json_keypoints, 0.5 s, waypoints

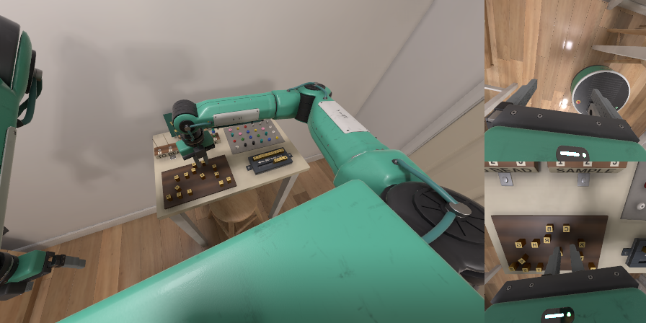R 514 -43 71, 0 -1 -100, 11 -99 1, 19. L 344 421 33, 0 0 -100, 0 -100 0, 110. Base. Head -24 53. Camera 123 -30 561, 54 -25 -80, -41 -91 0
{"right": {"points": [514.2, -41.4, 191.4, 511.5, -23.5, 71.2, 515.7, -62.1, 71.7]}, "left": {"points": [343.9, 420.7, 153.0, 343.6, 355.8, 33.0, 343.7, 485.8, 33.1]}, "base": [0.0, 0.0, 0.000], "head": [-0.425, 0.926]}

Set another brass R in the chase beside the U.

{"right": {"points": [525.2, -0.3, 177.8, 527.7, 17.9, 57.7, 523.8, -20.8, 58.0]}, "left": {"points": [343.8, 421.1, 152.5, 343.6, 356.1, 32.5, 343.7, 486.1, 32.5]}}
